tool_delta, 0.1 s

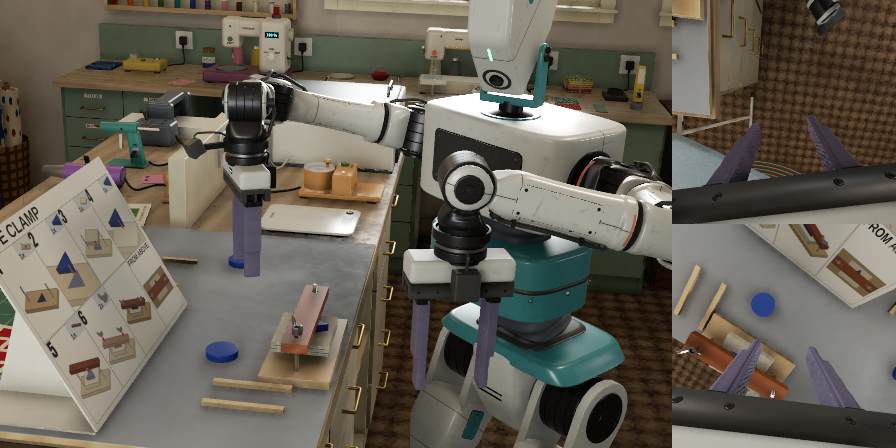R -126 564 1386, 0 100 -1, -31 1 95, 67. L 163 574 1039, 0 100 0, 99 0 13, 69. Base. Camera 732, 1 34 94, 100 -3 0

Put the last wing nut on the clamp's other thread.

R511553504499499502500 L500500500500500500500 B500500500
